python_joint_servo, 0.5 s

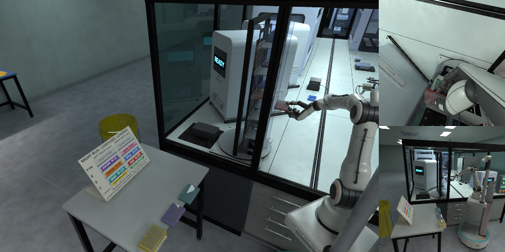R joints 39 16 98 -105 -54 -75, 725 -287 378, 97 24 -1, -1 0 -100, 10, tips 22 49 176, 33 80 177, 9 81 177, -15 61 79, -31 59 72. Torso joints 581. Base. Camera -278 898 1094, 78 -34 -53, -40 -92 -1
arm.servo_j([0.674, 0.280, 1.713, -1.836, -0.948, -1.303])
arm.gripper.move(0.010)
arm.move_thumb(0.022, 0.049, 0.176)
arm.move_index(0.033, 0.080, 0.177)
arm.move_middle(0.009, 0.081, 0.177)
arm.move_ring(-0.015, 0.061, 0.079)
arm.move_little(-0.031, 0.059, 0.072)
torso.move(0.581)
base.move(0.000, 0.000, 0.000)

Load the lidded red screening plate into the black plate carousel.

arm.servo_j([0.637, 0.294, 1.697, -1.847, -0.911, -1.288])
arm.gripper.move(0.000)
arm.move_thumb(0.026, 0.074, 0.167)
arm.move_index(0.030, 0.065, 0.171)
arm.move_middle(0.008, 0.070, 0.172)
arm.move_ring(-0.014, 0.061, 0.079)
